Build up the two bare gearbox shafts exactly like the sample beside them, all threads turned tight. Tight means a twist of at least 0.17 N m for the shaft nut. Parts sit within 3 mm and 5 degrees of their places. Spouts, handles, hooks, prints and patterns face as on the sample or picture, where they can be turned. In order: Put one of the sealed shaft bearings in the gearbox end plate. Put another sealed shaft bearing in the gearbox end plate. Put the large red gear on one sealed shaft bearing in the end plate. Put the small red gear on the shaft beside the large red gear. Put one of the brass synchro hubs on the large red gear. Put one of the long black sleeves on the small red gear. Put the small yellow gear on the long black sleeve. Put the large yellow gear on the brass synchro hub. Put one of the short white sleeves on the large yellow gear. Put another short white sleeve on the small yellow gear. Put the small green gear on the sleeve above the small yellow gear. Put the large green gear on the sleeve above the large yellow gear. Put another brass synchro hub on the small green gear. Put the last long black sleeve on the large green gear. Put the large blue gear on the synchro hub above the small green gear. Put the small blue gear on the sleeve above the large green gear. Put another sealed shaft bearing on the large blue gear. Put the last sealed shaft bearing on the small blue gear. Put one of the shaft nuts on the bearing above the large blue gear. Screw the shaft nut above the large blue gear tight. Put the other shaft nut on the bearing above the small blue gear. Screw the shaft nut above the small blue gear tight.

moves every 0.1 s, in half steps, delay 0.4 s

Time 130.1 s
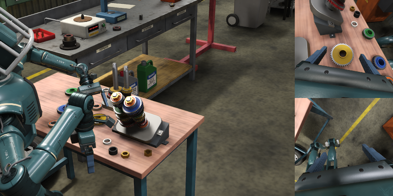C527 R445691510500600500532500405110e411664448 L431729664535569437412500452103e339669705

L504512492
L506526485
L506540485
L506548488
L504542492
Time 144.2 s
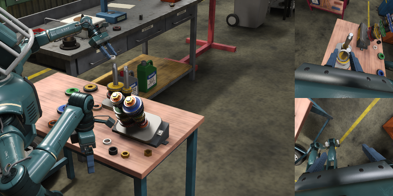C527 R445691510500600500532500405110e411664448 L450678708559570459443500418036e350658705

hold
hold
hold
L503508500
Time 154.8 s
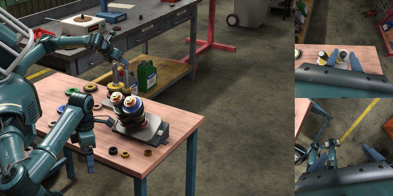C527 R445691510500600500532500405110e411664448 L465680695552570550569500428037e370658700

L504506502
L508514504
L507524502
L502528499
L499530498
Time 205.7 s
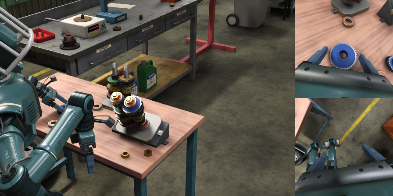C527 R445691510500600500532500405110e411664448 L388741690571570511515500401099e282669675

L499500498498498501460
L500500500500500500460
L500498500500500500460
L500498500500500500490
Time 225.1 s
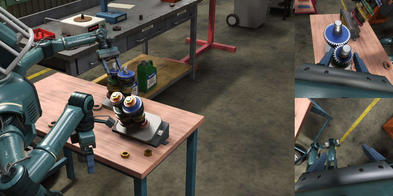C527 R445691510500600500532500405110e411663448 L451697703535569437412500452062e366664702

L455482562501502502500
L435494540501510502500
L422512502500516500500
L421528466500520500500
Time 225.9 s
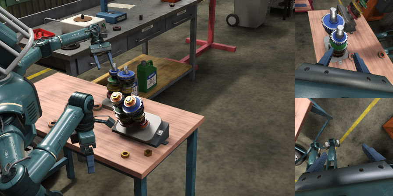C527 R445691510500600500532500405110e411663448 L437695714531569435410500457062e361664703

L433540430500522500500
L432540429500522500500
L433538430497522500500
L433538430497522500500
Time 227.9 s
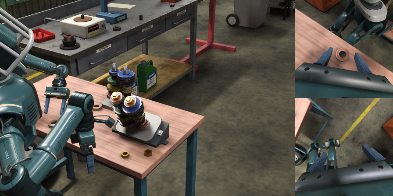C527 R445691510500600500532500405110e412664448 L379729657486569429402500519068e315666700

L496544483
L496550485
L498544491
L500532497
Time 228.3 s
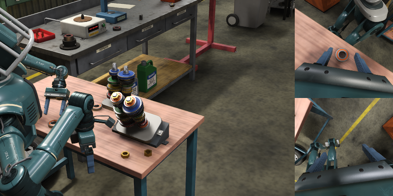C527 R445691510500600500532500405110e412664448 L379732655486569429402500519068e316667700

L500516500
hold
hold
L500500500500502500460
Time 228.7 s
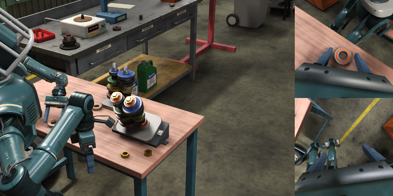C527 R445691510500600500532500405110e412664448 L378741653486569429402500519068e319669702

L500500500500502500460
L500500500500500500460
L500500500500500500460
L500500500500500500490
L500500500500500500490
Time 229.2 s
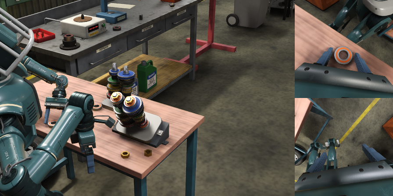C527 R445691510500600500532500405110e412664448 L378742653486569429402500520060e320669702

L500500500500500500490
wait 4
L500486500
L504468502500498500500
L516444507500496500500
L533426515500492500500
L553426524500486500500
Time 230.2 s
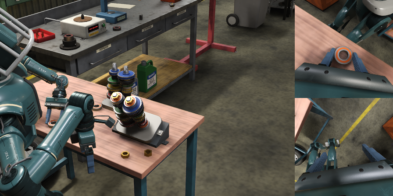C527 R445691510500600500532500405110e412664448 L378742653486569429402500520054e319669702

L569434532498482501500
L577440535498482501500
L580444536500480500500
L580444536500480500500
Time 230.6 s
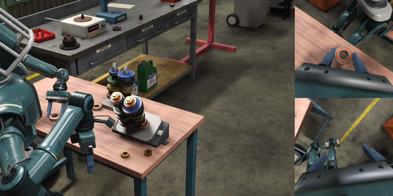C527 R445691510500600500532500405110e412664448 L383729655489570429401500515054e318667701

L579444537500480500500
L579444537500480500500
L579446537500478500500
L579444537499480498500e552492507
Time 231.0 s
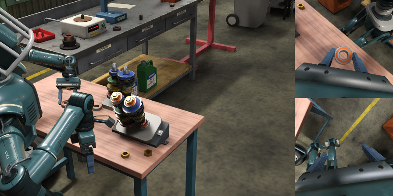C527 R445691510500600500532500405110e412664448 L400716663499569428400500501054e327669704

L579444537500480497500
L579444537502480499500
L579444537500480500500
L581444537500478500500
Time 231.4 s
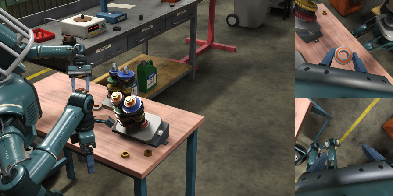C527 R445691510500600500532500405110e412664448 L415705670508569428401499488054e335669705

Re500502500 L580444536500478500500e565478494
L579444537502480499500
L580444538502480499500
L583456539500478500500
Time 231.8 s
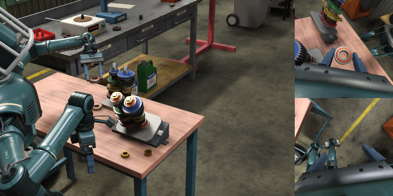C527 R445691510500600500532500405110e411664448 L434691679520569431404499471054e351667705

L583472539500478500500
L568494533502482499500
L551510525502486499500
L532514518502490499500
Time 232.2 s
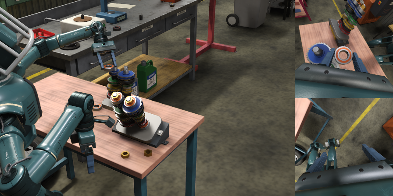C527 R445691510500600500532500405110e411664448 L451679687531569435410499457054e367661702

L519512511
L512508506500498500500
L507504502500498500500
hold
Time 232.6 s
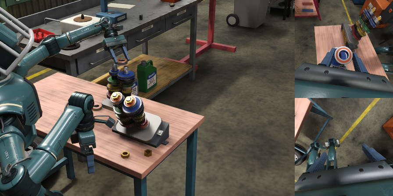C527 R445691510500600500532500405110e412664448 L465678693538569439416499446054e377660697

hold
L499506496
L501514492
L501520494
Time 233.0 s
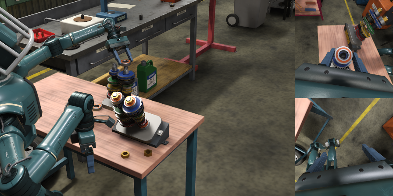C527 R445691510500600500532500405110e412664448 L467680694540570440417500445054e378660697

L500524497
L499528498
L499526498
L500520500
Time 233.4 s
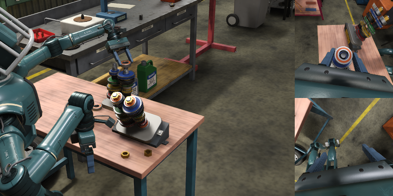C527 R445691510500600500532500405110e412664448 L467682693540570440417500445054e377662697

L501518502
L501522502
L501530502
L501538502
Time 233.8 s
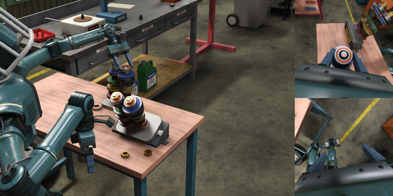C527 R445691510500600500532500405110e412664448 L467688693540569440417500445054e376664698

L503544503
L503552503502500506500
L503560503
L503564503
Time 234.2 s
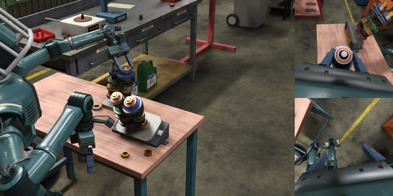C527 R444691509500600500532500405110e411664448 L467688693541568439417501445054e376665698

L503562503
L503560503
L503564503
L503566503
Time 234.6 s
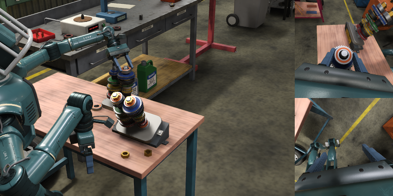C527 R444691509500600500532500405110e411664448 L467690693542567439417502445054e376667698

hold
hold
L503568503
L503570503
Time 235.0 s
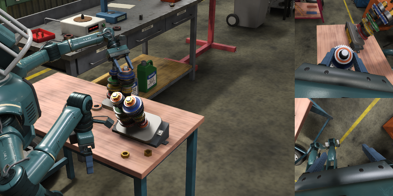C527 R444691509500600500532500405110e411664448 L467691693543566438417502445054e376667698

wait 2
L503536503
L504510505507500512510
L503502503505500509504
hold
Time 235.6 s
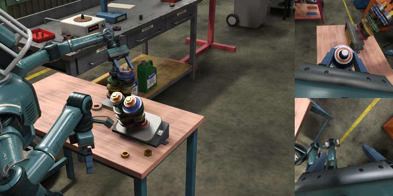C527 R444691509500600500532500405110e411664448 L467691693543565438417502445054e376667698

hold
L501498502501500502505
hold
hold
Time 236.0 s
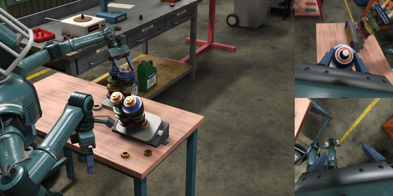C527 R445691510500600500532500405110e412664448 L467691693540568439417500445059e377666698

hold
L499500498
L500488500
L498470501e502478499
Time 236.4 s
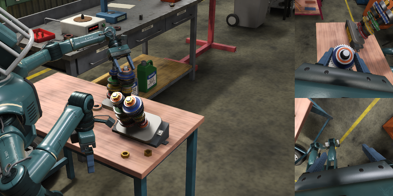C527 R445691510500600500532500405110e412664448 L468691693540569440417500445063e377666697

L489446506500494500500
L477430516502488499500
L453436531500480500500
L434454543500472500500
L424472549500466500500
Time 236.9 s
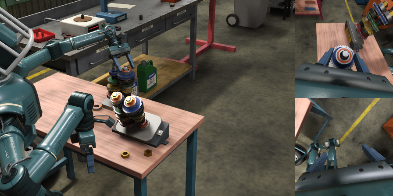C527 R445691510500600500532500405110e411664448 L467686693540569440417499444063e376662698

L421484546500464500505
L425502538500464500500
L433520528500464500500
L443542515498464501500
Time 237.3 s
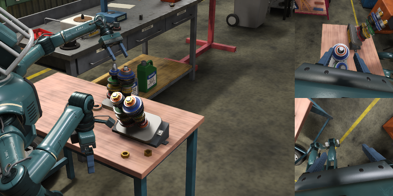C527 R445691510500600500532500405110e411664448 L456674701550569448428500431063e359660703

L452558501498464501500
L460576486500466500500
L467586478500468500500
L473590473500470500500
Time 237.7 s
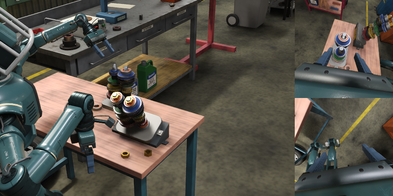C527 R445691510500600500532500405110e411664448 L441676708562569464450500413068e336663705

L477592472500470500500e452510485
L479594471498470501500e462508487
L476592470498472501500e472504491
L476590470500472500500e482500494
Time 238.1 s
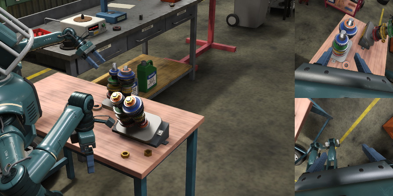C527 R445691510500600500532500405110e411664448 L433693705569570481474500403068e319666702

L477586472500472500500e493500498
L483570475497476500500e501500502
Re500498500 L488552482497482500500e504504502
L491534489500490500500
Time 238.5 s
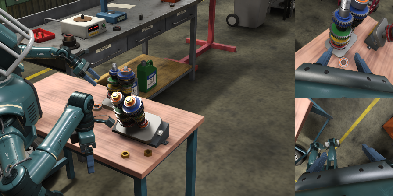C527 R445691510500600500532500405110e412665448 L428713700572570497496500400068e313667699

L495520494500494500500
L497514497500496500500
L499508498
L500504500501498502500
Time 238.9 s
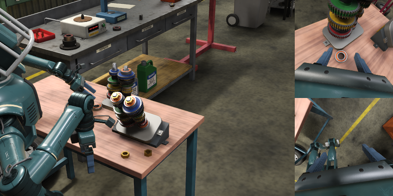C527 R445691510500600500532500405110e412664448 L424727695571569508512499401068e313668699

hold
L501500502500500500500
hold
L498498501
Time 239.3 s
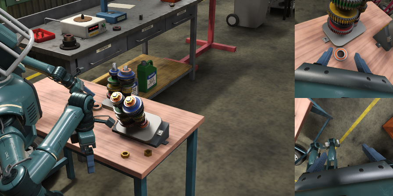C527 R445691510500600500532500405110e412664448 L424729694571569510515500401068e314668700

hold
L500502500
L508514504
L515526509
